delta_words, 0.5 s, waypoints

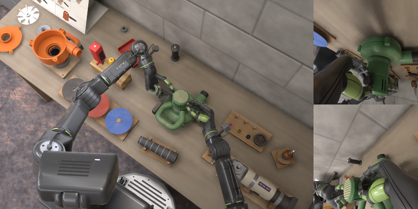R 84 1218 454, -79 1 61, 54 48 69, 18, tips 15 29 125, 24 62 126, 6 63 126, -10 40 66, -21 39 59. L -3 1218 520, 79 0 -61, 35 -82 45, 20, tips 15 -28 124, 24 -63 126, 7 -63 126, -10 -40 66, -21 -39 60. Base. Camera 1363, -5 93 36, 100 5 0

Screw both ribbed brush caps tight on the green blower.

R right 0 tipnear 34 tipleft 27 close 18t502522492i498489496m499490495r500500495l501501496 L right 1 tipaway 34 tipright 27 close 19t502476491i498514495m499511494r500500495l501499495 B500500500
